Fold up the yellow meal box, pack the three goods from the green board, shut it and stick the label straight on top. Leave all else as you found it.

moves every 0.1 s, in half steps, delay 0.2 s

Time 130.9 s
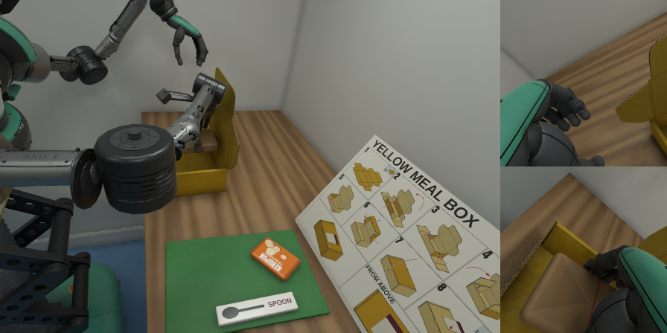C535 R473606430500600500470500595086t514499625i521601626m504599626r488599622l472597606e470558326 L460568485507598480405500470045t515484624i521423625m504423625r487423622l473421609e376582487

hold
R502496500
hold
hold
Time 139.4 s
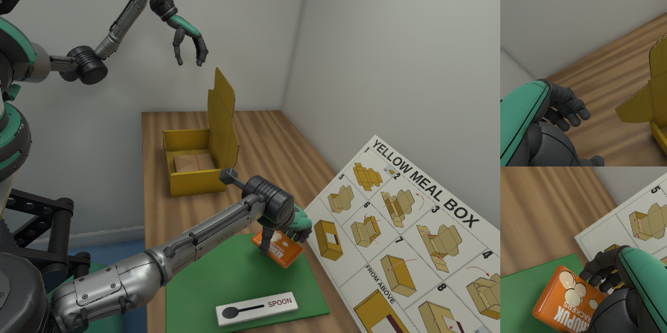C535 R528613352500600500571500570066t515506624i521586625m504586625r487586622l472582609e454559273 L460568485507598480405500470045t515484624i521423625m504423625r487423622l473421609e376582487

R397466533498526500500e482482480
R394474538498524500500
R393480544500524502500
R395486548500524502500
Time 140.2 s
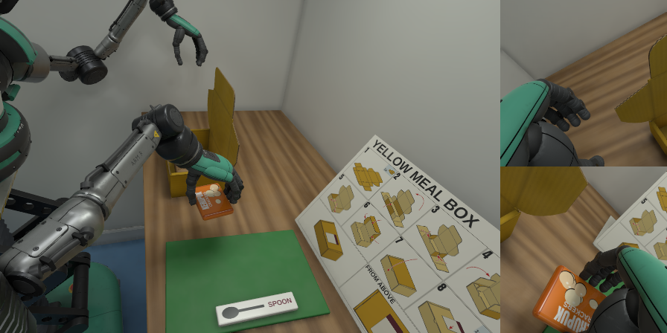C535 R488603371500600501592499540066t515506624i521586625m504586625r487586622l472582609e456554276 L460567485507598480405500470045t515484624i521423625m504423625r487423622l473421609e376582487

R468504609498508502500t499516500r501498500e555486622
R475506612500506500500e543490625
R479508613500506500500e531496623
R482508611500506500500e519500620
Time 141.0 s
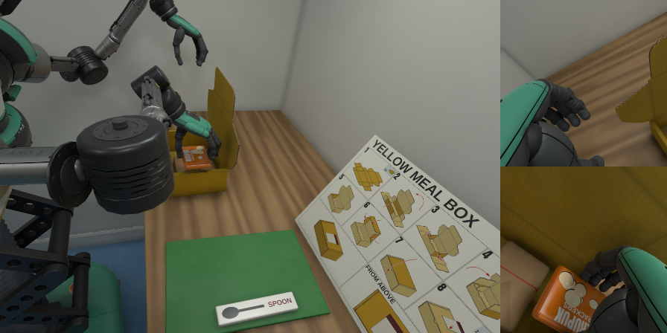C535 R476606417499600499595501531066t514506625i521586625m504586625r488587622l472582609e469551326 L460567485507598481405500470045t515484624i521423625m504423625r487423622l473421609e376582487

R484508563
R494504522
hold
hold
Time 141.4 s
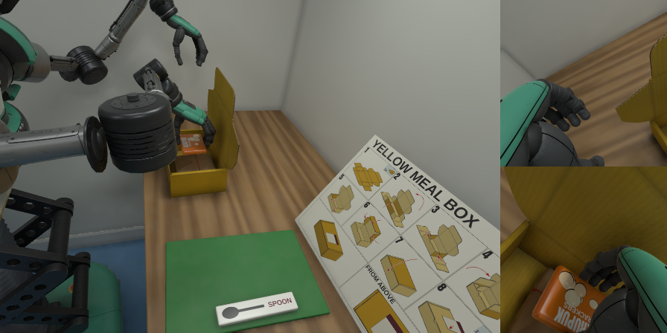C535 R472607431500600499595500530066t514506625i521586625m504586625r488587622l472582609e466552340 L460568485507598480405500470045t515484624i521423625m504423625r487423622l473421609e376582487

Rt501516499i500491500r500499500
hold
R500512502
R498536500
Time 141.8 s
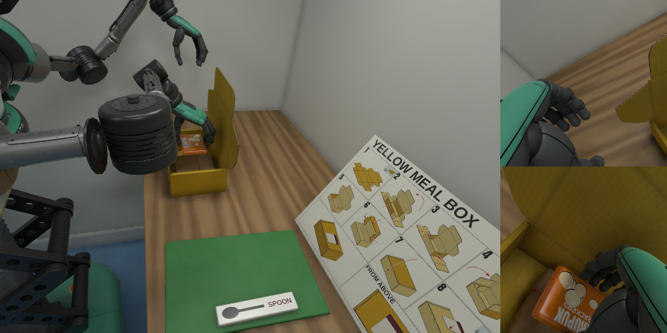C535 R472607431500600500595500531066t515506625i521586625m504587625r488587622l472582609e466552340 L460568485507598480405500470045t515484624i521423625m504423625r487423622l473421609e376582487

R496554500
R496556500
R498546500
R500536500
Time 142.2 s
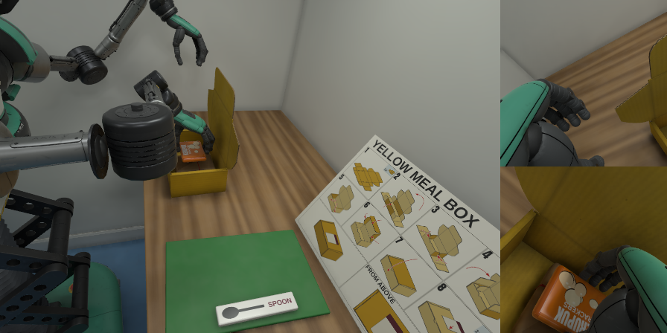C535 R472617431500600500595500531066t515506624i521586625m504587625r488587622l472582609e467557341 L460568485506598480405500470045t515484624i521423625m504423625r487423622l473421609e376582487

R500524500t501508500i500495500m500498500r500499500e500504502
Rt500499500i500499500m500499500r500499500
Ri500501500m500501500r500501500l500501500
Rt500499500i500502500m500502500r500502500l500502500
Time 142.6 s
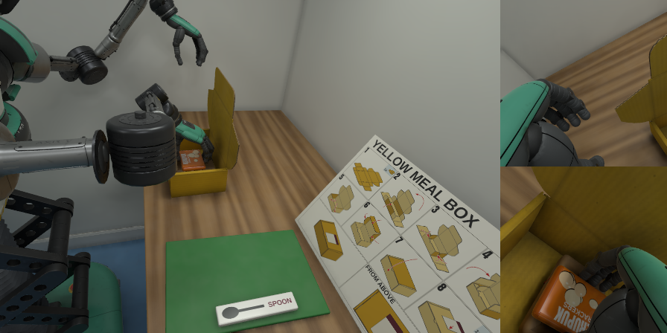C535 R472622431500600500595500531067t515505624i521586625m504587625r488587622l472582609e466559342 L460568485507598480405500470045t515484624i521423625m504423625r487423622l473421609e376583487

Rt500499500i500503500m500503500r500503500l500503500
Rt500498500i500503500m500503500r500504500l500503500
Rt500493500i500508500m500508500r500509500l500511498
Rt500493500i500508500m500508500r500508500l500512496
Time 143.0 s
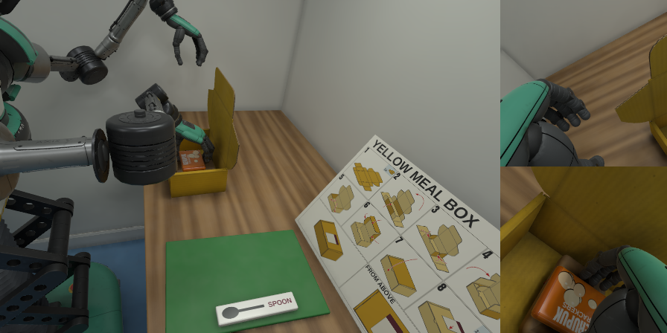C535 R472622431500600500595500531071t515503624i521589625m504589625r488589622l472585609e466559342 L460567485507598480405500470045t515484624i521423625m504423625r487423622l473421609e376582487

hold
Rl500504498
hold
Rl500501500
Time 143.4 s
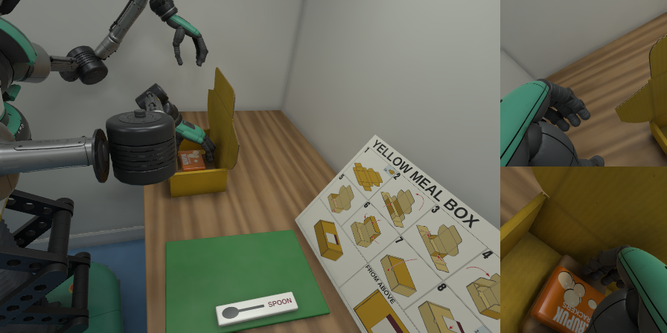C535 R472622431500600500595500531087t515496624i521597626m504597625r487598622l472598605e466559341 L460568485507598480405500470045t515484624i521423625m504423625r487423622l473421609e376582487

hold
hold
R500454498t500497500i500503500m500503500r500504500l500502499
R501414490
R506410458m500503500
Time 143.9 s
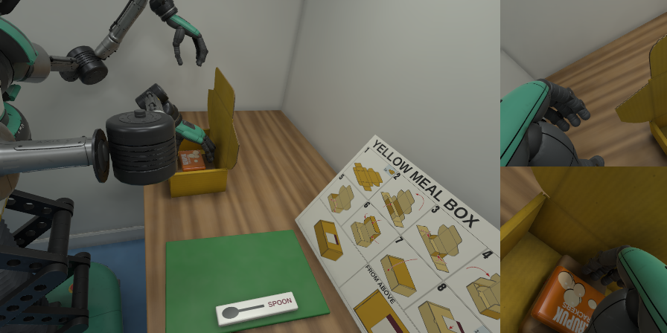C535 R472619431500600500595500530089t515495624i521598626m504598625r487599622l472599605e467558341 L460568485506598480405500470045t515484624i521423625m504423625r487423622l473421609e376583487

R509434425t500503500i500497500m500497500r500498500l500498501e515466421
R515458401500494500500t500509500i500491500m500491500r500492500l500493503e514474397
R520476393500488500500t500512500i500489500m500488500r500489500l501491504e507484382
R522490392498480502500t500511500i500489500m500488500r500489500l501492503
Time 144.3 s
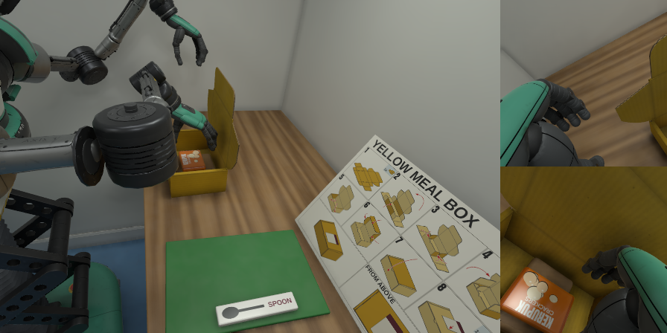C535 R474604418501600501595499532084t515497625i521596626m504596625r488598622l472597606e469551326 L460568485507598480405500470045t515484624i521423625m504423625r487423622l473421609e376583487

R520498389498472502500t500501500i499500500m500499500l500494502
R522500390498470502500t500506500i500497500m500498500r500494500l500494501
R526498392500470500500t500504500i500496500m500496500r500497500
R530498394500468502500t500503500i500496500m500495500r500497500
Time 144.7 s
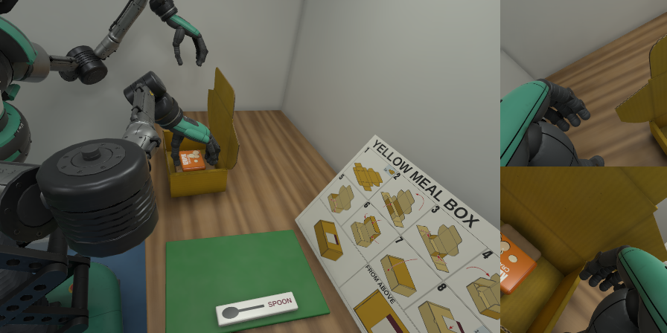C535 R478603398500600500589499546069t515505625i521589626m504588626r488587622l472589609e468551305 L460568485507598480405500470045t515484624i521423625m504423625r487423622l473421609e376582487

R534498395498468502500t500501500i500500499m500499500e435512381
R539498403498466500500t500507500i500497500m500499500e431510397
R542500416500466500500t500501500i500499500
R543500426500464500500t500506499i500496500m500497499
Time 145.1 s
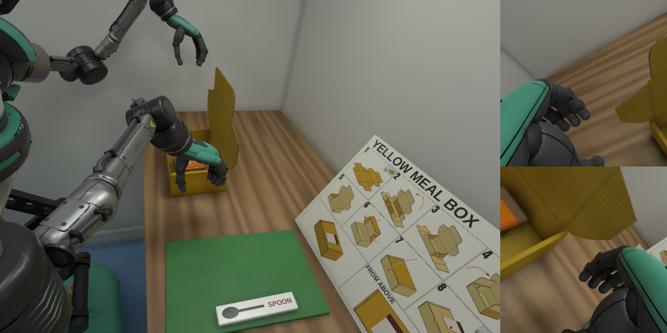C535 R485603373500600500574500568059t515511625i521584625m504584626r488584622l473586609e453555272 L460568485506598480405500470045t515484624i521423625m504423625r487423622l473421609e376583487

R540502433500462500500t500498500i500501500m500500499
R540504437500460500500i500501500m500501500
R540506437498460500500
R540508437498462500500
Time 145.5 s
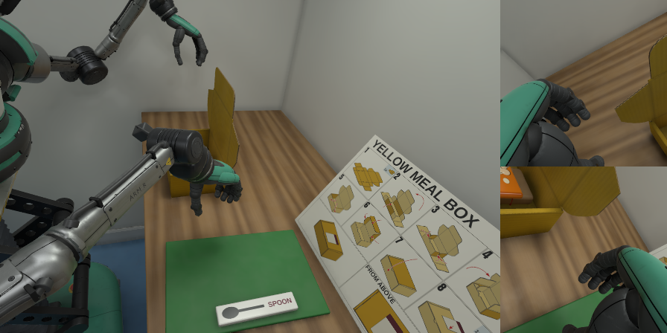C535 R494603359500600501553499585056t515512625i521583625m504583625r488584622l473586609e444558263 L460567485507598480405500470045t515484624i521423625m504423625r487423622l473421609e376583487

R540508437500462500500
R540510435500460500500
R542510438498460500500
R544510438498460500500
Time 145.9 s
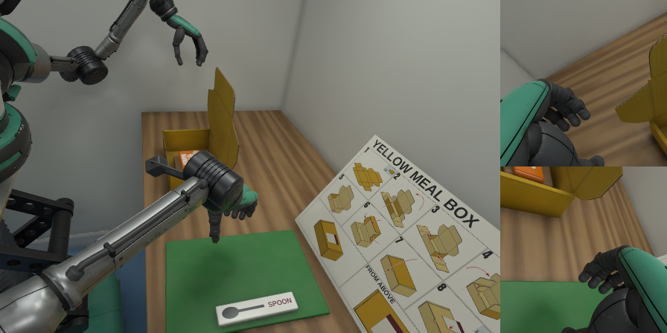C535 R501605347500600501531499595058t515511625i521583625m504584625r488584622l473586609e441559261 L460568485507598480405500470045t515484624i521423625m504423625r487423622l473421609e376583487

R544512438500460502500
R544514438500460502500e526496523
R546514440498462500500
R548512438498462498500
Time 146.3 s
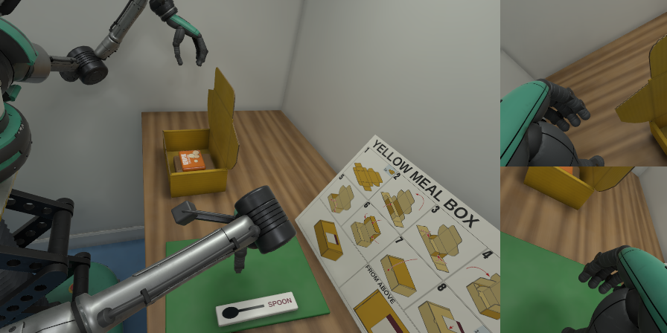C535 R511608332499600501498499600058t515511625i521583625m504584625r488584622l473586609e445559264 L460568485507598480405500470045t515484624i521423625m504423625r487423622l473421609e376583487

R543514444498464500500
R527508464500476500500
hold
R500498498
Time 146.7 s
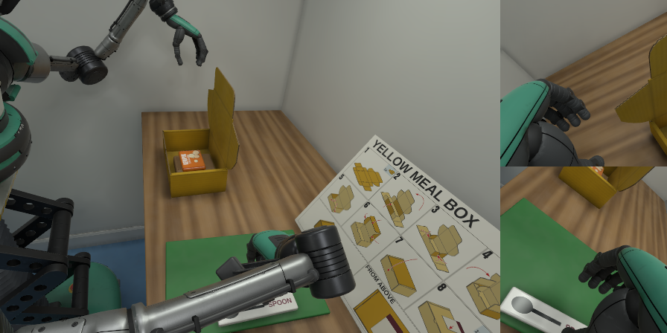C535 R520610321500600501475499597058t515511625i521583625m504584625r488584622l473586609e452560271 L460568485506598480405500470045t515484624i521423625m504423625r487423622l473421609e376583487

hold
hold
hold
R500530500
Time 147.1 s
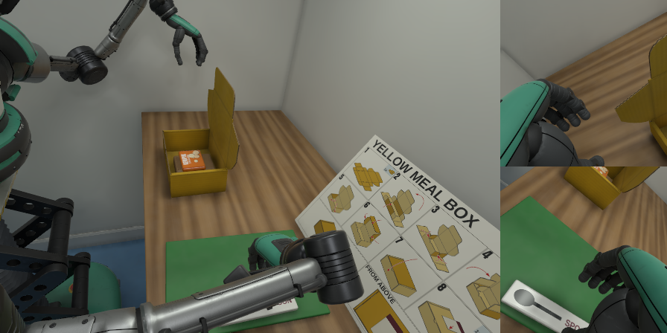C535 R520610321500600501474500597058t515511625i521583625m504584625r488584622l473586609e452560271 L460567485507598480405500470045t515484624i521423625m504423625r487423622l473421609e376582487

R500558500
R498572500
R500566502500502500500
R498556502e504508504
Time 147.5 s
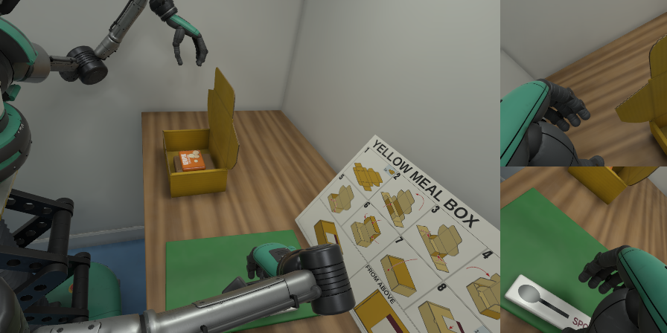C535 R520620321500600500475500597058t515511625i521583625m504584625r488584622l473586609e453563271 L460568485507598480405500470045t515484624i521423625m504423625r487423622l473421609e376583487

R498542500
R500522498
hold
hold
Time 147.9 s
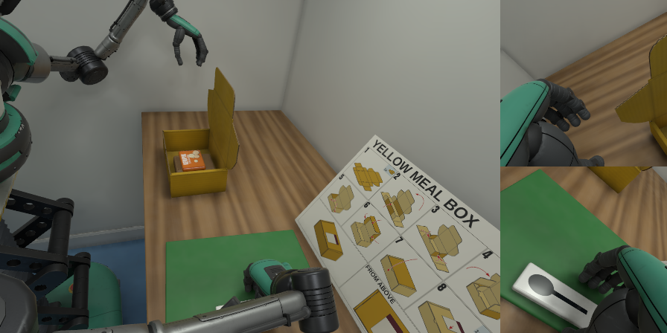C535 R520629321500600500475500597058t515511625i521583625m504584625r488584622l473586609e453564272 L460568485507598480405500470045t515484624i521423625m504423625r487423622l473421609e376583487

Rt500502500i500497500m500497500r500497500l500498500
Rt500508500i500492500m500492500r500492500l500492500
Rt500511500i500488500m500488500r500488500l500489500
Rt500511500i500488500m500488500r500488499l500489500
Rt500511500i500488500m500488500r500487499l500489500
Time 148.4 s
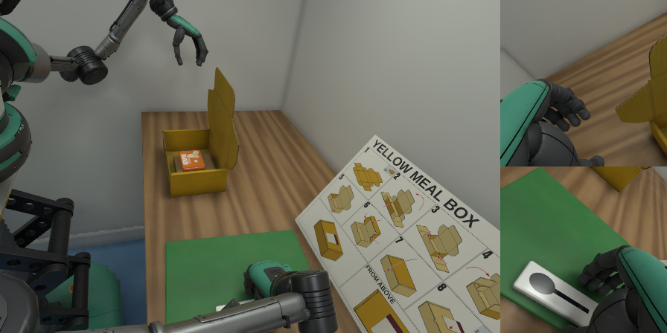C535 R520629321500600500475500597048t515516625i521578625m504578625r488578622l473580609e453564272 L460568485507598480405500470045t515484624i521423625m504423625r487423622l473421609e376583487

Rt500511500i500489500m500489500r500494500l500489500
Rt500503498i500499499m500501499r500501500l500496500
Rt501510497i500498499m500502499r500499500
Rt501515496i500496498m500501499r500498499
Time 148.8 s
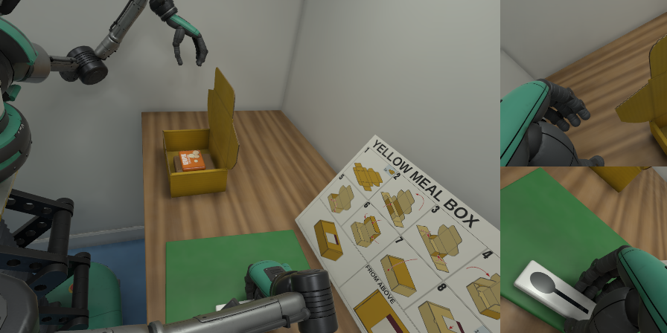C535 R520629321500600500475500597031t515521626i521567626m504567626r487567622l472566610e453564272 L460568485507598480405500470045t515484624i521423625m504423625r487423622l473421609e376583487

Rt501513497m500498499
Rt500513497i499491498m500494499l500498500
Ri499490498
hold
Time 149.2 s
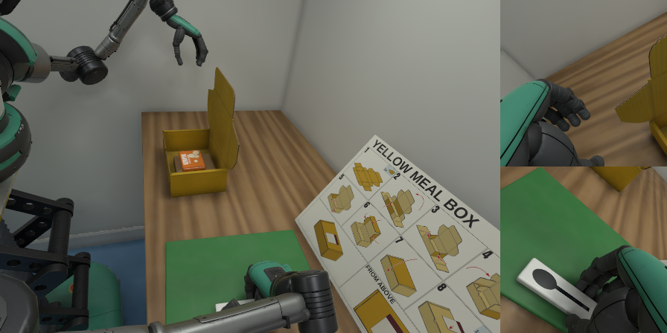C535 R520629321500600500475500597028t516526624i521569625m504568625r487567621l472566610e453564272 L460568485507598480405500470045t515484624i521423625m504423625r487423622l473421609e376583487

Rt500512497
hold
R498494500
R500466500
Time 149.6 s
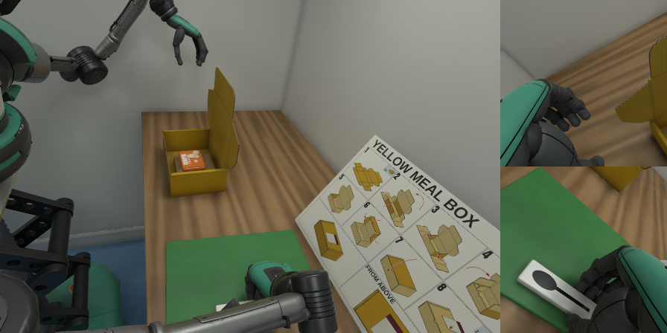C535 R520629321500600500475500597025t515526624i521567625m504567625r487566621l472565610e453564272 L460568485507598480405500470045t515484624i521423625m504423625r487423622l473421609e376583487

R500436500500502500500t500512497i500492498m500496499l500499500
R500428502500510500500
R495440506500520500500
R491456513500530500500
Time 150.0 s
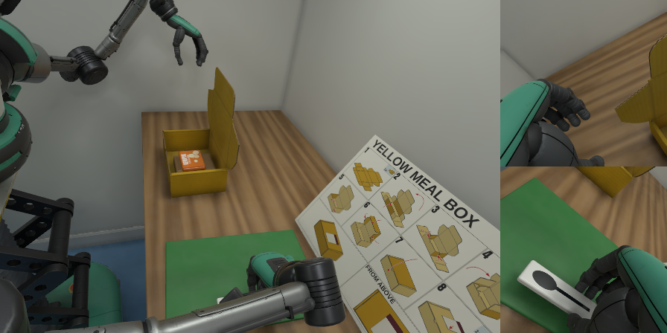C535 R520620321500600500477500597025t515527624i521566625m504566625r487566621l472564609e453563271 L460568485506598480405500470045t515484624i521423625m504423625r487423622l473421609e376583487

R486470521500534500500
R481476528500538500500
R475478536500538500500
R468478543500538498500
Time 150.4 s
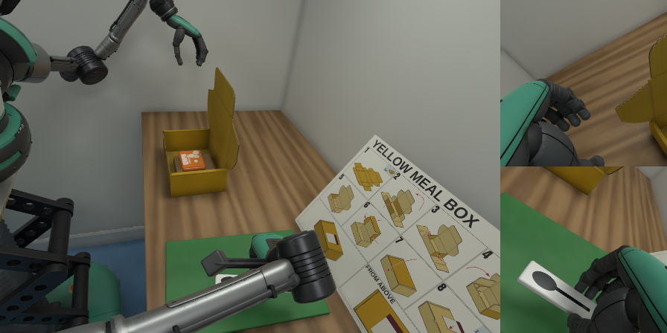C535 R517612325500600500502500600024t514527623i521566625m504566625r487566621l472564609e446560265 L460568485506598480405500470045t515484624i521423625m504423625r487423622l473421609e376583487

R465478549500538498500
R461480555502538500500
R458482558502538500500
R456486562502538500500
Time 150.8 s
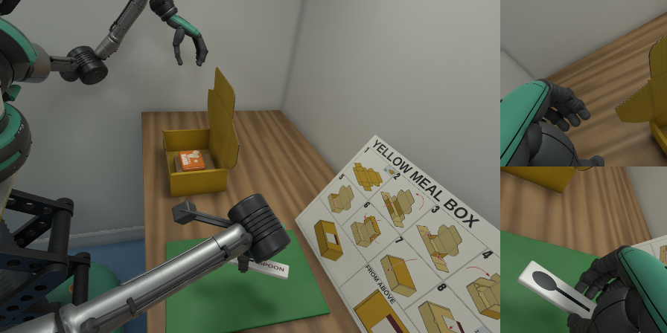C535 R511608334500600500526500597024t514527623i521566625m504566625r487566621l472564609e442560261 L460568485506598480405500470045t515484624i521423625m504423625r487423622l473421609e376583487

R456486564500538500500
R454488566500538500500
R453490568502538500500e517488512
R456492566502538500500
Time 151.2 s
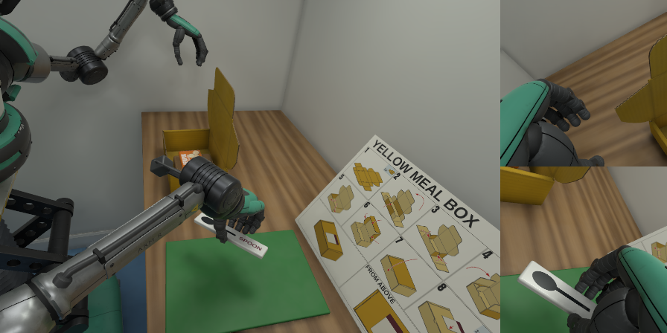C535 R502605347500600500551500586024t514527623i521566625m504566625r487566621l472564609e440559259 L460568485506598480405500470045t515484624i521423625m504423625r487423622l473421609e376583487

R458490566500538500500
R458494562500538500500
R460496563500538500500
R460498567500536500500t502512498m500496498
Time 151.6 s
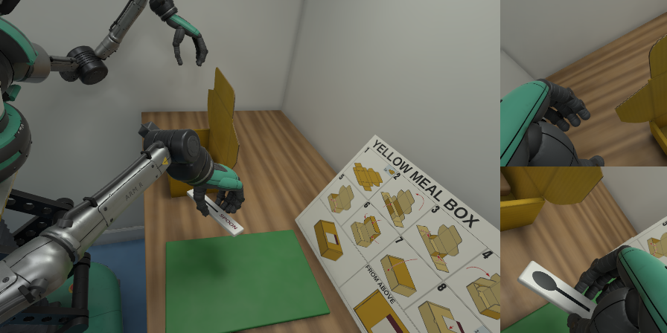C535 R493603361500600500573500569024t514527623i521566625m504566625r487566621l472564609e445557263 L460567485507598480405500470045t515484624i521423625m504423625r487423622l473421609e376583487

R461498575500532500500
R464502587500526500500e563480594
R469504600502520500500e560478608
R474506604500518500500
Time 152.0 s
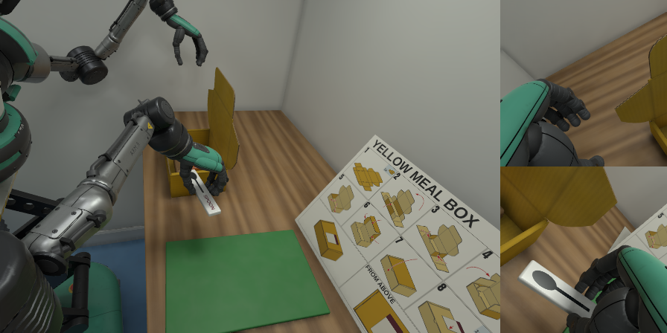C535 R484603378500600500588500547024t515527624i521566625m504566625r487566621l472564609e459554281 L460567485507598481405500470045t515484624i521423625m504423625r487423622l473421609e376583487

R478506606500516500500
R478508606500516500500
R478510606502516500500e519498624
R476510606502510498500e507498619
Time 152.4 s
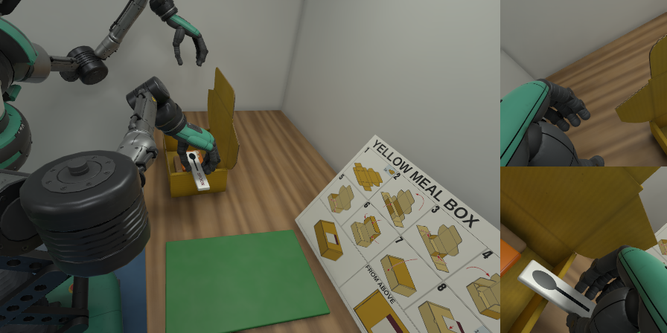C535 R479605400500600500593501536024t515527624i521566625m504566625r487566621l472564609e469552307 L460568485506598481405500470045t515484624i521423625m504423625r487423622l473421609e376583487

R474510604500504498500e495498616
R472510604
R475510596t500512497i500492498
R482508561
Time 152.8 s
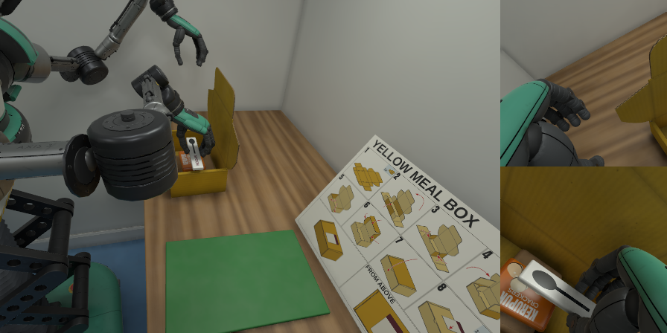C535 R474607423500600499595500531024t515527624i521566625m504566625r487566621l472564609e468552332 L460567485507598480405500470045t515484624i521423625m504423625r487423622l473421609e376582487

R494502522
hold
hold
hold
